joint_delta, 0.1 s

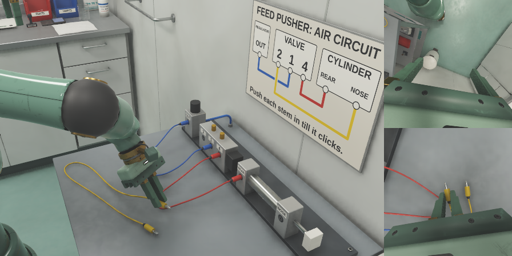R joints 95 55 -129 112 -156 91 116, 415 -395 57, 17 -47 -87, -95 -32 -1, 12. L joints 110 75 -79 119 164 -143 104, 351 358 365, 0 0 -100, 0 100 0, 110. Torso joints 398. Base. Camera 62 -979 680, 53 67 -52, 79 -62 0

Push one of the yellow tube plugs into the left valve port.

R531499500517502496445488 B500500500
